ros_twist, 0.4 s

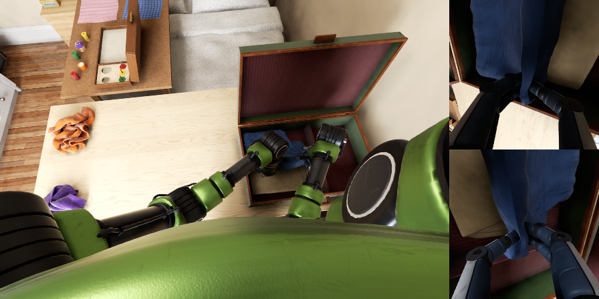R 341 -390 134, 35 1 -94, 94 0 35, 1, tips 0 -13 143, 12 5 146, -12 6 146. L 340 -198 136, 36 1 -93, -93 0 -36, 1, tips 0 14 142, 12 -4 147, -12 -4 147. Base. Head -8 69. Camera 88 -10 1006, 36 -5 -93, -14 -99 0

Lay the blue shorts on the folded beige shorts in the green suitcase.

right_twist: {linear: {x: -0.070, y: -0.001, z: -0.058}, angular: {x: -0.01, y: 0.21, z: 0.00}}
right_gripper: {position: 0.000}
right_thumb: {thumb_x: 0.000, thumb_y: 0.000, thumb_z: 0.000}
right_index: {index_x: 0.000, index_y: 0.000, index_z: 0.000}
right_middle: {middle_x: 0.000, middle_y: 0.000, middle_z: 0.000}
left_twist: {linear: {x: -0.071, y: -0.002, z: -0.060}, angular: {x: -0.02, y: 0.23, z: 0.00}}
left_gripper: {position: 0.000}
left_thumb: {thumb_x: 0.000, thumb_y: 0.000, thumb_z: 0.000}
left_index: {index_x: 0.000, index_y: 0.000, index_z: 0.000}
left_middle: {middle_x: 0.000, middle_y: 0.000, middle_z: 0.000}
cmd_vel: {linear: {x: 0.000, y: 0.000}, angular: {z: 0.000}}
head: {pan: 0.00, tilt: 0.00}
